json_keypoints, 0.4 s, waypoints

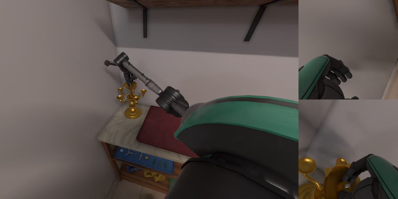R 627 -442 281, 0 -4 -100, 55 -83 4, 16, tips 17 31 124, 24 61 125, 8 62 125, -10 43 55, -22 41 50. L 268 230 -13, -3 4 -100, -100 5 4, 39, tips 15 -20 124, 21 -74 125, 4 -74 126, -12 -75 122, -28 -76 109. Base. Head -46 34. Camera 71 -64 604, 57 -59 -57, -72 -70 1
{"right": {"points": [626.5, -436.9, 401.0, 617.0, -427.0, 280.5, 636.8, -457.0, 281.8], "thumb": [17.1, 30.5, 124.1], "index": [23.9, 61.1, 124.8], "middle": [8.0, 61.9, 125.2], "ring": [-9.8, 43.5, 55.5], "little": [-21.9, 41.5, 50.4]}, "left": {"points": [272.2, 224.7, 106.5, 238.7, 231.3, -12.3, 297.6, 228.6, -14.3], "thumb": [14.7, -19.6, 124.3], "index": [21.0, -73.6, 125.4], "middle": [4.1, -73.6, 125.5], "ring": [-12.4, -74.6, 121.7], "little": [-27.6, -76.5, 109.2]}, "base": [0.0, 0.0, 0.000], "head": [-0.798, 0.595]}

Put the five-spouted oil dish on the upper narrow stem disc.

{"right": {"points": [625.6, -436.6, 397.2, 620.2, -433.0, 276.9, 631.8, -450.4, 277.7], "thumb": [18.4, 65.4, 108.2], "index": [21.9, 48.1, 119.8], "middle": [5.2, 42.5, 115.1], "ring": [-9.9, 43.7, 55.3], "little": [-21.3, 40.7, 51.1]}, "left": {"points": [271.7, 225.0, 106.6, 238.3, 231.5, -12.2, 297.2, 228.8, -14.2], "thumb": [14.8, -19.3, 124.5], "index": [20.9, -73.8, 125.5], "middle": [4.1, -73.7, 125.2], "ring": [-12.5, -75.0, 121.7], "little": [-27.5, -76.6, 109.1]}, "base": [0.1, 0.0, 0.000]}
